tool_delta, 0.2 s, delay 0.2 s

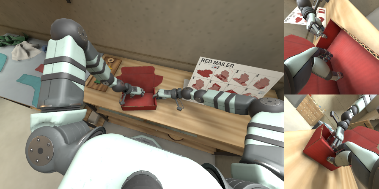R 97 633 305, -38 92 9, -89 -40 24, 0, tips 12 40 103, 14 61 105, 6 38 53, -8 36 47. L -37 648 330, -3 99 11, -98 0 -20, 57, tips 13 -6 104, 18 -75 105, 3 -76 105, -11 -76 102. Base. Head 18 62. Camera 1462, 0 88 47, 100 0 0

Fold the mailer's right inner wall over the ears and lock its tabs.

R500521474524499502526t501475501i498512499m500499506r500498506 L500500500500500500487t500493500i500505500m500504500r500506500 B500500500
